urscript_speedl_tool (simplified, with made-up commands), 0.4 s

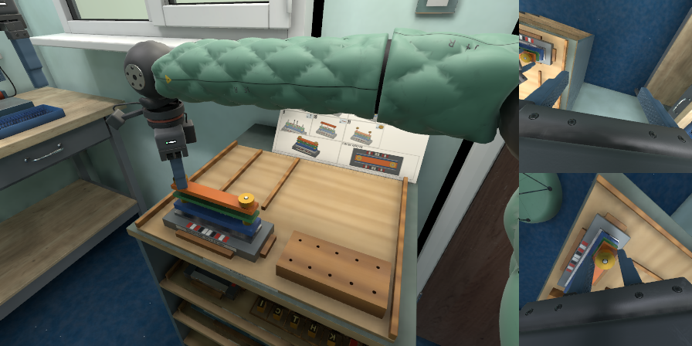R -172 305 440, 0 100 0, -34 0 94, 38. L -430 107 473, 0 100 0, -93 0 37, 110. Base. Camera 431, -2 56 83, 100 3 0

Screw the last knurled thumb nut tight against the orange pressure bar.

right: speedl(in_tool([0.000, -0.001, 0.001, -0.01, -0.01, -0.04]), a=5)
right: rq_move(218)
left: speedl(in_tool([0.000, 0.000, 0.000, 0.00, 0.00, 0.00]), a=5)
left: rq_move(0)
set_base([0.000, 0.000, 0.000])
